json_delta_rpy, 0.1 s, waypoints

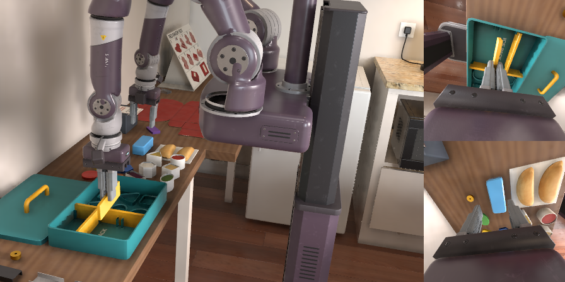R 437 -345 103, 6 -3 -100, -100 2 -6, 57. L 333 203 119, -2 -1 -100, 100 2 -2, 7. Base. Camera -76 1163 669, 16 -92 -37, -98 -20 6

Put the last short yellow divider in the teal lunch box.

{"right": {"position": {"x": -1.0, "y": -0.1, "z": -27.2}, "rotation": {"roll": 1.5, "pitch": 3.7, "yaw": 0.0}}, "left": {"position": {"x": -9.6, "y": 15.8, "z": -18.5}, "rotation": {"roll": 0.3, "pitch": -0.8, "yaw": -1.1}, "grip": 0.00}, "base": {"forward": 0.0, "left": 0.6, "turn_left": 0.0}}
